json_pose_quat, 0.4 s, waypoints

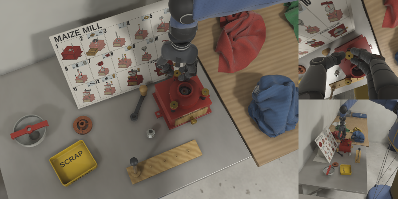R 694 -286 142, 0 1 -100, -62 -78 -1, 13, tips 0 -19 176, 15 16 177, -15 17 177. Base. Camera 249 66 1213, 35 -19 -92, -50 -86 -1
{"arm": {"position": [0.694, -0.286, 0.142], "rotation": [0.004, -0.944, 0.329, 0.002], "gripper": 0.013, "thumb": [0.000, -0.019, 0.176], "index": [0.015, 0.016, 0.177], "middle": [-0.015, 0.017, 0.177]}, "base": [0.000, 0.000, 0.000]}

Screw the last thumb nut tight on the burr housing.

{"arm": {"position": [0.695, -0.287, 0.142], "rotation": [0.005, -0.743, 0.670, 0.005], "gripper": 0.000, "thumb": [0.000, -0.007, 0.171], "index": [0.015, 0.008, 0.174], "middle": [-0.015, 0.008, 0.174]}}
